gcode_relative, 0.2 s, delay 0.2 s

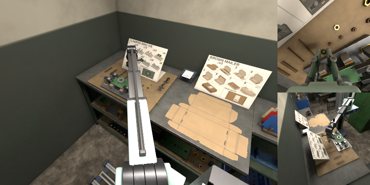R 596 -667 89, -1 0 -100, -84 54 0, 16. Base. Camera 1 102 792, 41 -59 -70, -83 -56 0

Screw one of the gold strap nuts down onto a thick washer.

G91 G1 X25.9 Y25.6 Z13.3 A0.1 B-0.4 C14.3 S8.3
